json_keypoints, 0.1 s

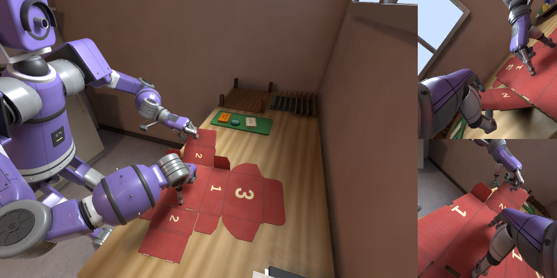R 512 -25 833, 1 2 -100, -3 100 2, 71, tips 16 -14 122, 16 102 125, 6 44 74, -10 41 66. L 488 170 897, 51 10 -85, -83 32 -46, 28, tips 16 -18 106, 17 -77 107, 6 -44 74, -10 -40 66. Base. Camera 691 -450 1372, -16 79 -59, 98 19 -2
{"right": {"points": [510.5, -26.9, 953.0, 513.3, -70.6, 832.3, 511.0, 20.9, 833.8], "thumb": [15.6, -13.7, 122.2], "index": [15.5, 101.9, 124.9], "middle": [6.1, 43.8, 74.4], "ring": [-10.1, 40.5, 65.9]}, "left": {"points": [426.3, 158.9, 999.3, 467.8, 178.0, 885.8, 507.2, 162.9, 907.7], "thumb": [15.7, -17.7, 106.2], "index": [16.6, -76.8, 107.4], "middle": [5.9, -43.6, 74.0], "ring": [-9.9, -40.3, 66.1]}, "base": [0.0, 0.0, 0.000]}

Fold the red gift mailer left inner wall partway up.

{"right": {"points": [508.1, -27.2, 936.9, 509.6, -65.4, 817.0, 506.6, 10.7, 816.9], "thumb": [15.8, -6.0, 123.4], "index": [19.4, 91.5, 127.6], "middle": [6.2, 43.4, 74.7], "ring": [-10.1, 40.5, 65.8]}, "left": {"points": [425.8, 125.8, 1009.4, 472.5, 157.4, 901.1, 509.4, 140.5, 921.6], "thumb": [16.7, -18.7, 105.2], "index": [16.6, -76.9, 107.5], "middle": [6.0, -43.7, 74.1], "ring": [-9.9, -40.3, 66.2]}, "base": [0.1, 0.1, 0.000]}
